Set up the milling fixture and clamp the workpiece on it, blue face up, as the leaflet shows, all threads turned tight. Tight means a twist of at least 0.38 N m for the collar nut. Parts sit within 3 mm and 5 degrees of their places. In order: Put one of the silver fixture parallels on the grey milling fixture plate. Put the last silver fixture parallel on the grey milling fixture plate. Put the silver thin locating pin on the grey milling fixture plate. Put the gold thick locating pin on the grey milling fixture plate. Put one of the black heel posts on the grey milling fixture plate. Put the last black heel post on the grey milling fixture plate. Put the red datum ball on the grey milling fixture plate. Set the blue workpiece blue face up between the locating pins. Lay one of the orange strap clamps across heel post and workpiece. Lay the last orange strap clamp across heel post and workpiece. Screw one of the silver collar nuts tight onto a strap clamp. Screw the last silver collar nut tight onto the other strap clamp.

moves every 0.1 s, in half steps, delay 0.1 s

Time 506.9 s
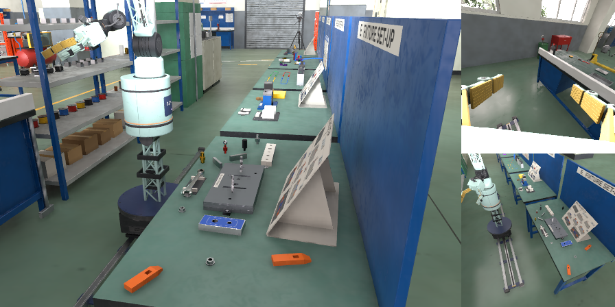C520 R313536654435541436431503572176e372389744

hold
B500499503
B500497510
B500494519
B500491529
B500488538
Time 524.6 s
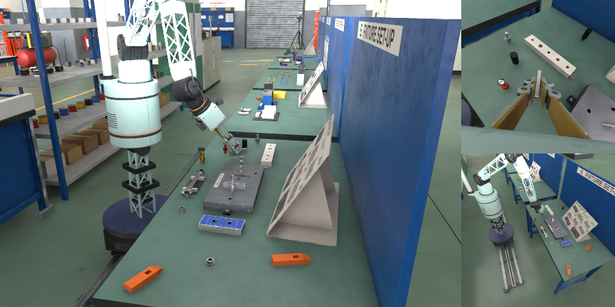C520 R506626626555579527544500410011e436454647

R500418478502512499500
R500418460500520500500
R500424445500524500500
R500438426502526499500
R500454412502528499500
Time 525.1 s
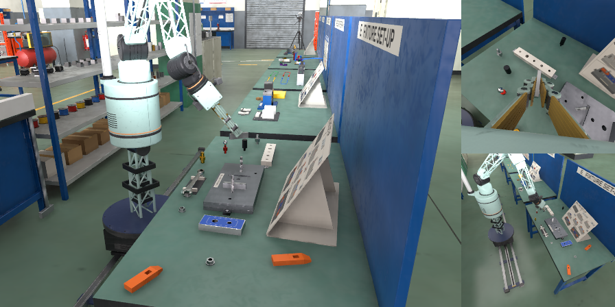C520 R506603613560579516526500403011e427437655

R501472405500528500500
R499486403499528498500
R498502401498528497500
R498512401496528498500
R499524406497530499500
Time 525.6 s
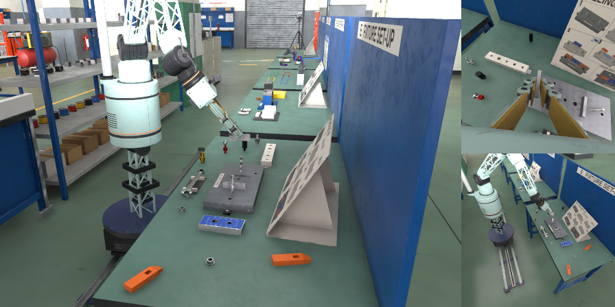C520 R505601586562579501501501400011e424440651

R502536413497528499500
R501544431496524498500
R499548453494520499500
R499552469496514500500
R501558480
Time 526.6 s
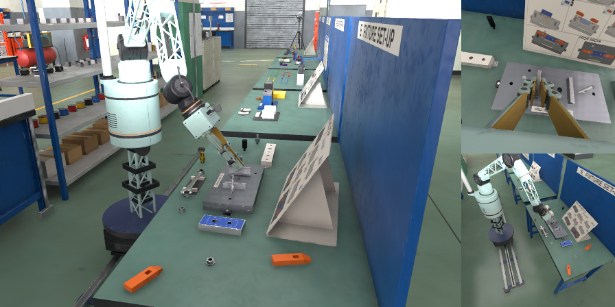C520 R505624568561578488480501402011e427460639

hold
R500500500
hold
hold
hold
R498502501500498500500
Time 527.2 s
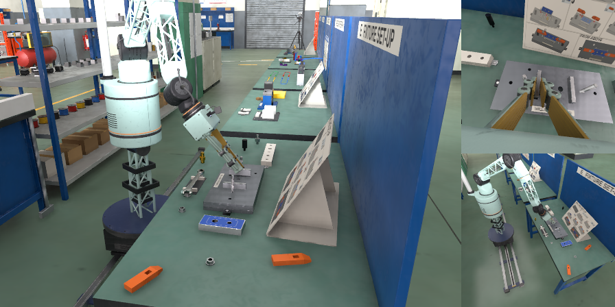C520 R505625568561578488480500402011e428461639

R496506500
R497506499
hold
R500502500
R500504500
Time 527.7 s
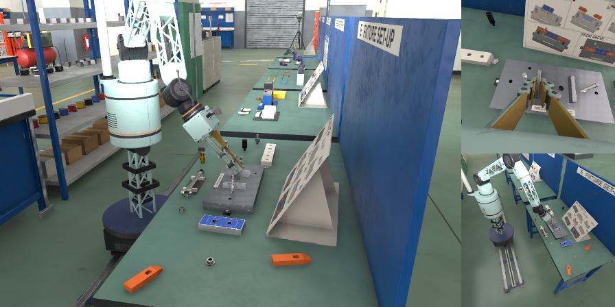C520 R505626568561578488481500402011e428462638

R500508500
R500506500
hold
hold
hold
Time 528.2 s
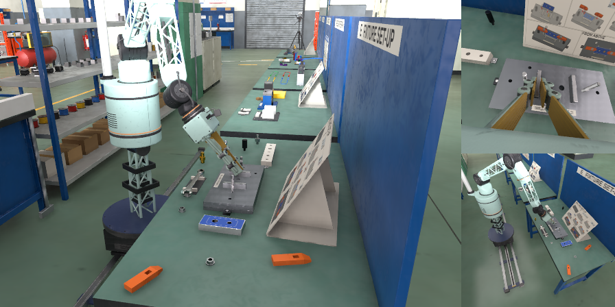C520 R505627568561578488481500402011e428463638

R500502500500500500507
hold
hold
hold
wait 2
R498490501
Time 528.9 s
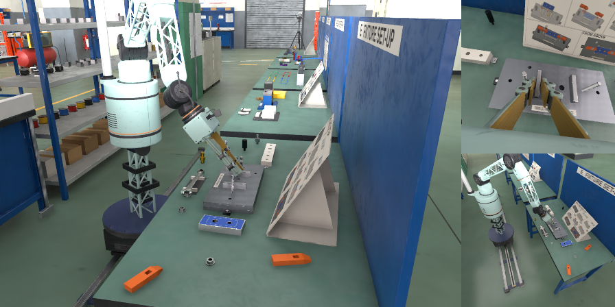C520 R505628568561578488481500402018e428463638

R494474502
R489454502
R489440502501502502500
R497434514503510505500
R504432536506520513500
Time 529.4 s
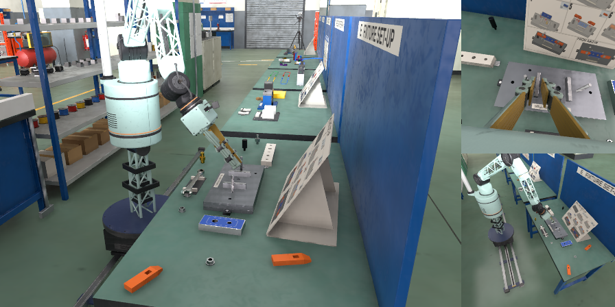C520 R503617569560579487479500402018e425451643

R512444563509526518500
R520464587510528520500
R522484597510528520500
R524494604509528518500
R523498606506526517500
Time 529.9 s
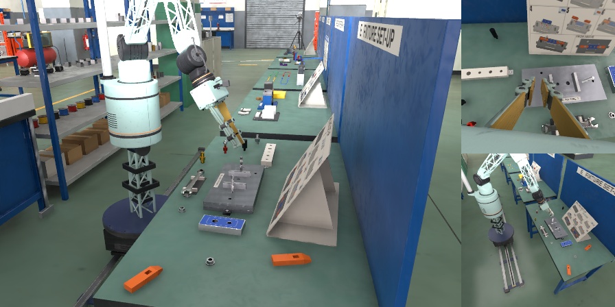C520 R507606589545587480455503411018e437433664

R523502606504526517500
R520506599501524513500
R516506585500518512500
R513510575501514509500
R511510576500516507500
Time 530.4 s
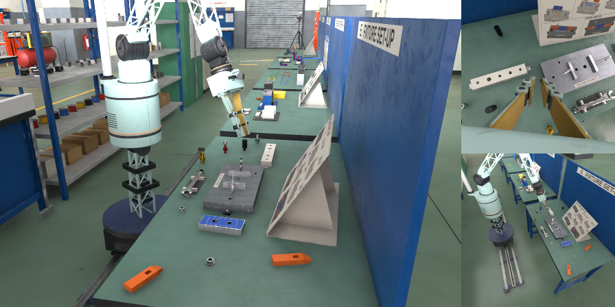C520 R513604613530591473437498423018e449425682

R512508582496516505500
R515506586493516504500
R514510593492518503500
R518508602492518498500
R519504604491518497500
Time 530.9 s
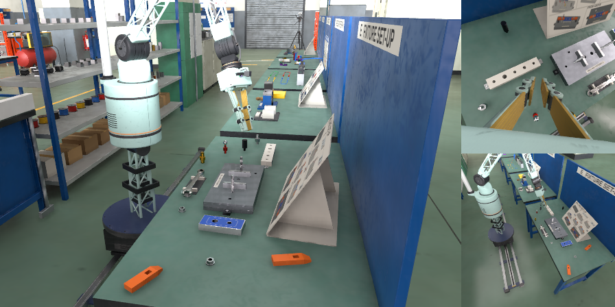C520 R518605636523590464425493434018e461421700

R520502601491518497500
R523504602490516495500
R523504602489512490500
R523508599490510488500
R524512596491510487500
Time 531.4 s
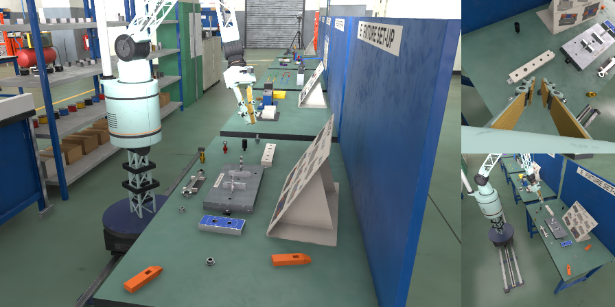C520 R524606665524584451416493447018e476422723

R523518588494508487500
R520526575497506488500
R515536550499504491500
R513542527500502496500
R508540509
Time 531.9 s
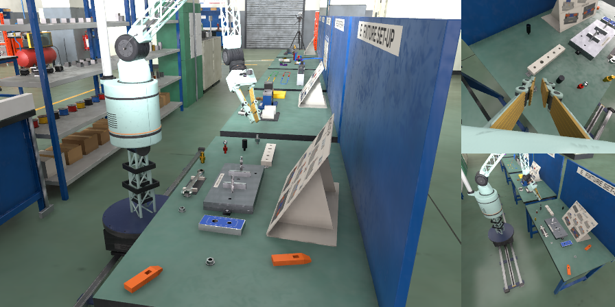C520 R529613684529578445412500453018e489431736

R503530501
R501516497
hold
R500500500
hold
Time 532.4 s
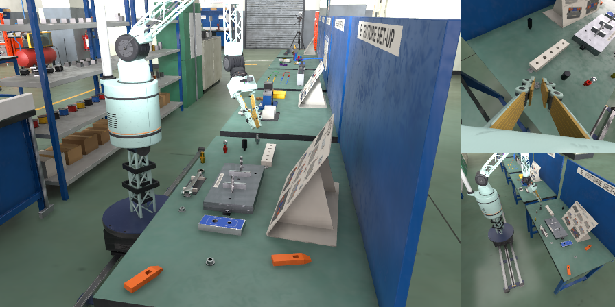C520 R530618685529578445412500453018e492434735

R500500500500500500512
hold
hold
hold
hold
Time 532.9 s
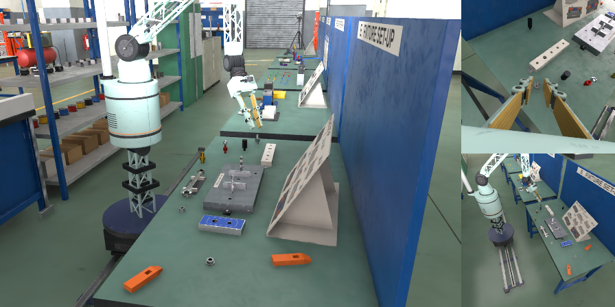C520 R530618685529578445412500453030e492434735

R502510496
R505520492
R507528488
R507528486
R506528487
